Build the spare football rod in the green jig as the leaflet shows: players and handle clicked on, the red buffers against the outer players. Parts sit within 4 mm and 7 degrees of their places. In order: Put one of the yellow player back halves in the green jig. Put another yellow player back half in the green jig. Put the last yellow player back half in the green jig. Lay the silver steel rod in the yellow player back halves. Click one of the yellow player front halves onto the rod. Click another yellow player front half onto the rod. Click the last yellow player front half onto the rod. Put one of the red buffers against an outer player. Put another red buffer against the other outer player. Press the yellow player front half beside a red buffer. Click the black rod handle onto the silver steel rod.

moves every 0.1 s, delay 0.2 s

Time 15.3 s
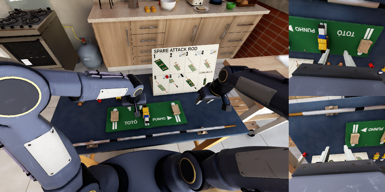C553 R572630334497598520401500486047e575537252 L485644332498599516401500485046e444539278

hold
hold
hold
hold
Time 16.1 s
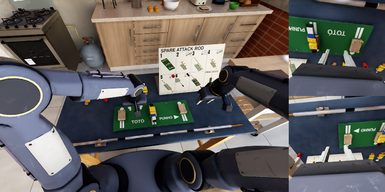C553 R572630334497598520401500486047e575537252 L484643333497599516401500484046e443539278

L470481530497481498500
L461479539496476497500
L457481545496473496500
L453485550496471496500
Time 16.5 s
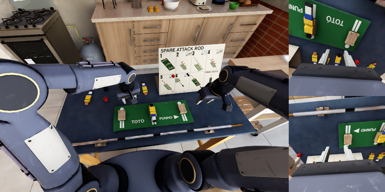C553 R572630334497598520401500486047e575537252 L473636345497599511409502459046e439540280

L453489550496472496500
L452494551497471495500
L453498550498472495500
L452500552499472495500
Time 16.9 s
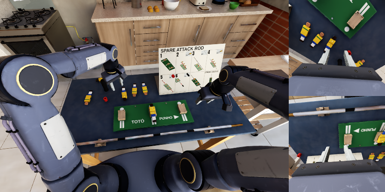C553 R572630334497598520401500486047e575537252 L453631366501600504433504426046e436547292

L452500552500472495500
L456501548500473495500
L461503544501475495500
L467508538501477496500
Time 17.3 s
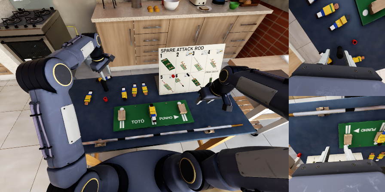C553 R572630334497598520401500486047e575537252 L433632388507600503469505405046e433562308

L472516532502477496500
L476523528502477496500
L478528525502477496500
L483536520502478496500
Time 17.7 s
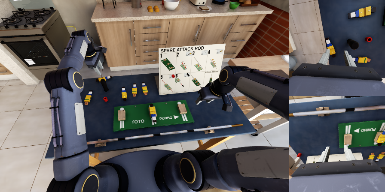C553 R572630334497598520401500486047e575537252 L421638402511599508502508400046e428582320

L488538514503480496500
L493530508502485497500
L497518503502491499500
L499508501501496500500
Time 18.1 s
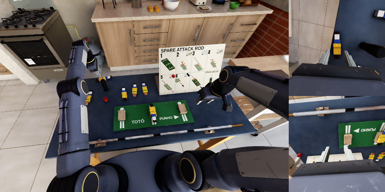C553 R572630334497598520401500486047e575537252 L416653408514598513530508405046e425596324

hold
hold
hold
hold
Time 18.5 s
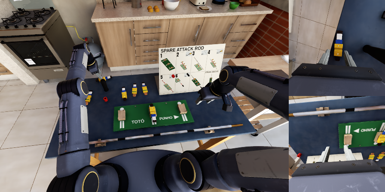C553 R572630334497598520401500486047e575537252 L415655409513598514534509406046e425596324

hold
L501499498
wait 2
L501499499
hold
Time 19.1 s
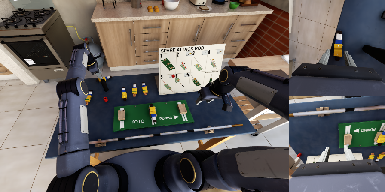C553 R572630334497598520401500486047e575537252 L416655409513598514534509406046e425595324

hold
L500506497501499500500
L500515496501497500500
L500520496500497500500
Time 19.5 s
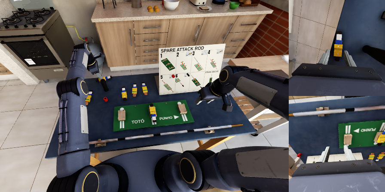C553 R572630334497598520401500486047e575537252 L416655409513598515534509406046e425594323

L500520498
L499513499
L500505499
L500500499
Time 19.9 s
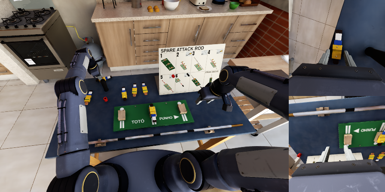C553 R572630334497598520401500486047e575537252 L416663408513598515537509407046e425594323

hold
L500499499500500500460
L500499499500500500460
L500499499501500500460
L500499498501500500460
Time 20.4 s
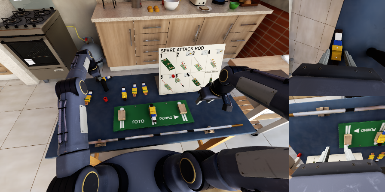C553 R572630334497598520401500486047e575537252 L416664408513598515536509407046e425594323

L500499498500500500490
L500499499500500500490
L500499499500500500490
L500491499
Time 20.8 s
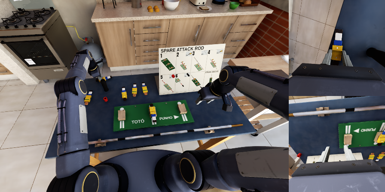C553 R572630334497598520401500486047e575537252 L416664408513598515536510407032e425593323

L500481498500501500500
L501465497501506500500
L503453495501512500500
L507443488501522499500
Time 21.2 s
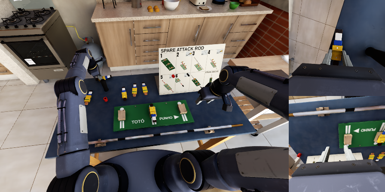C553 R572630334497598520401500486047e575537252 L416659408513598515535510407032e425591322

L512441479501531499500
L517455471501531499500
L521477465501526499500
L523491462501523499500
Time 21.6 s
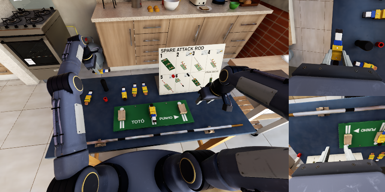C553 R572630334497598520401500486047e575537252 L419636402519597512502512401032e425578317

L526494457501524498500
L532496447500529498500
L537498438500532498500
L538499435500533498500
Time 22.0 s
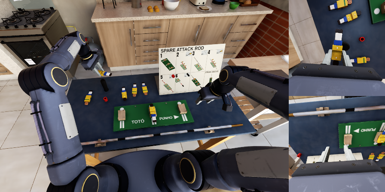C553 R572630334497598520401500486047e575537252 L430632386524597506467514407032e424559303

L538500434500534498500
L538503435500534498500
L536510437500534498500
L535519439499534498500
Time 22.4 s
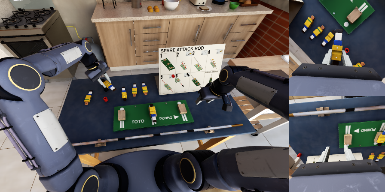C553 R572630334497598520401500486047e575537252 L446632359526596495427516433032e423547288

L532526444499532498500
L526529454499526498500
L517528469499518499500
L509525483499510499500
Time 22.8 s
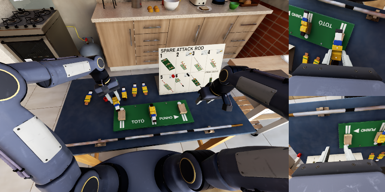C553 R572630334497598520401500486047e575537252 L460641336523596483405518473032e423544283

L503518493
L500508498
L500502499
hold
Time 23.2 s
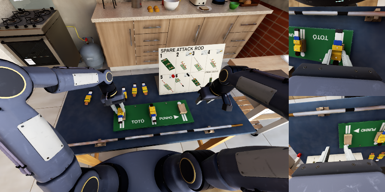C553 R572630334497598520401500486047e575537252 L464650329522595479403519485032e424546287

hold
hold
hold
L499499500
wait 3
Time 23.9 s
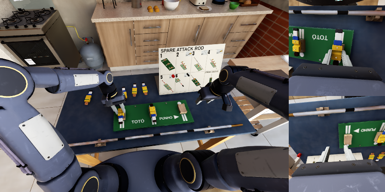C553 R572630334497598520401500486047e575537252 L464650330522595479403519485032e424546287

L499505499
L499509499
L499510499
L499507499
L499504499
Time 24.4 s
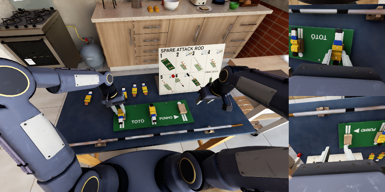C553 R572630334497598520401500486047e575537252 L464653330522595479403519485032e424547288

L499502499
L499501500
L498500501500500501500
L498500501501500503500
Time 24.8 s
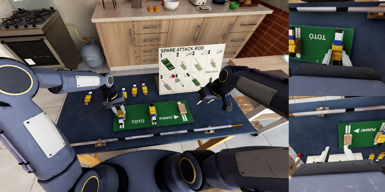C553 R572630334497598520401500486047e575537252 L463655330522595479403519485032e424548289

L499502500502500506500
L499502499504500507500
L500502499504500507500
L500502499
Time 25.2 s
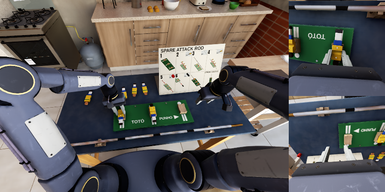C553 R572630334497598520401500486047e575537252 L463656330517597481402514486032e426547289

L500502498
hold
hold
L500500498500500501514
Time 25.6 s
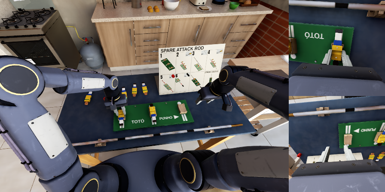C553 R572630334497598520401500486047e575537252 L463656330512598484401510486032e428546289

hold
hold
L500500499
hold
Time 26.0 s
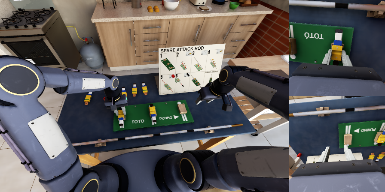C553 R572630334497598520401500486047e575537252 L463656330511598484401509486032e428546289

hold
R496499500500497500500 L499494499
R488499501500492500500 L498485499
R476499504499483500500 L489476496502500500500
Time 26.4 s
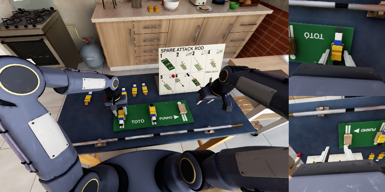C553 R572630334497598520401500485047e575537252 L463656330511598483401509486046e428546289

R464500506498474499500 L473472492504500501500
R452500509498465499500 L455473487507500502500
R441499511498457498500 L441477483509500503500
R435499512498453498500 L434481480510500504500
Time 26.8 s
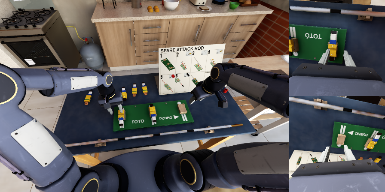C553 R558630337492598515413500451047e574537259 L453645327510599489401508486046e423541275

R433500512498451498500 L432482480511500505500
R434500512498450498500 L432482480511500505500
R435499512499451498500 L433482480511499504500
R434500513500450497500 L436482481510499504500
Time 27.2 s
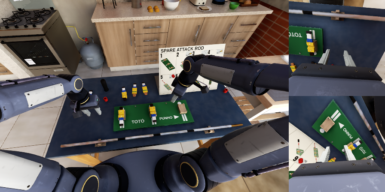C553 R531630342488599504465500406047e569537276 L426638319504600505401505487046e417537251

R435502514501450497500 L442484483509500504500
R439507516501451498500 L454487487507500504500
R442512518501450498500 L468491490505499503500
R446519521502451498500 L482495494503499502500
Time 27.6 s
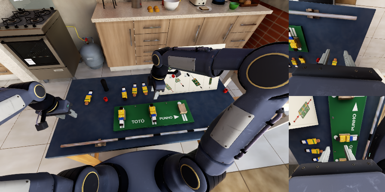C553 R504631348492600497536500407047e556542297 L402631312499598518401502487046e418537234

R448526524503451498500
R450532526503450499500
R454533527503452499500
R458533527504455500500 L501499499
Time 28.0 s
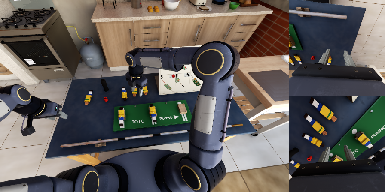C553 R482641358499600495588499453047e540554315 L398630310498598521401501486046e419537231

R463529523504461501500
R473521517503471501500
R482514512502480501500
R491507508502489501500
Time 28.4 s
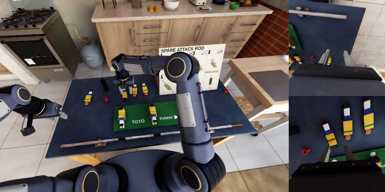C553 R466654367501600498600499508047e526569326 L398630310497598521401500486046e419537231

hold
R500499501501499500500
hold
hold
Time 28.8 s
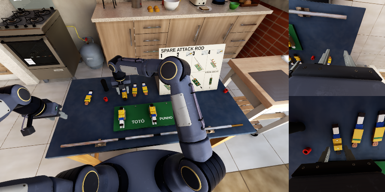C553 R463656369500600500598500518047e524572327 L398630310498598521401500486046e419537231

R502500499
hold
L502499499
hold
hold
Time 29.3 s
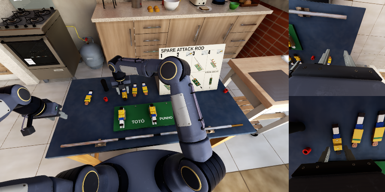C553 R463656369500600500598500518047e524572327 L398630310498598521401500486046e419537231

hold
R502508500500499501500
R503517501500498501500
R503521501500498500500 L502499500
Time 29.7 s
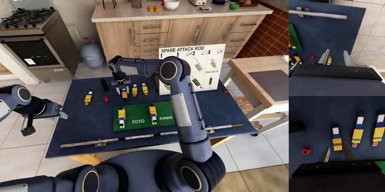C553 R463657369500600500598500519047e524572328 L398630310498598521401500486046e419537231

R501518500
R500510499 L501499499
R501504499
hold
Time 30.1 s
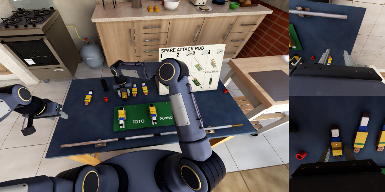C553 R463665370500600500598500521047e524576329 L398630310498598521401500486046e419537231

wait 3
R502499499
hold
R502499500
hold
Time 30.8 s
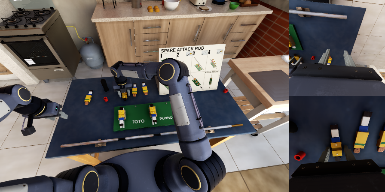C553 R464665370500600500598500521047e524576329 L398630310498598521401500486046e419537231

hold
R501499499
R501499499500500501460
R501499499500500501460
R501499499500500500460
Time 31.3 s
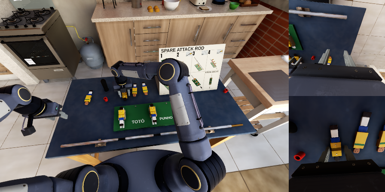C553 R464664370500600500598500521047e524576329 L398630310498598521401500486046e419537231

hold
R501499499500500500463
hold
R501495499
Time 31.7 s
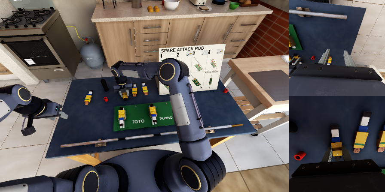C553 R464664370500600500598500521032e524575329 L398630310498598521401500486046e419537231

R501486498
R501476492500506500500
R503470481500516500500
R505469469501528501500
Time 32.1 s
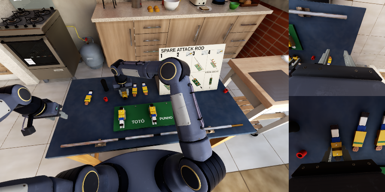C553 R464659369500600500598500518032e525573328 L398630310498598521401500486046e419537231

R507473457501539501500
R514479455501545501500
R523483460501547500500
R536488469501549500500
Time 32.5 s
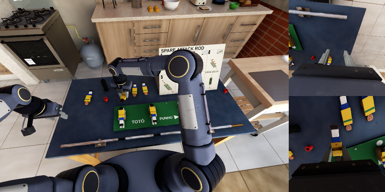C553 R467649353499600502595502468032e530557317 L398630310498598521401501486046e419537231

R547493480501549500500
R555497487501549500500e524476470
R559498491501548500500e524480471
R560499491501548500500
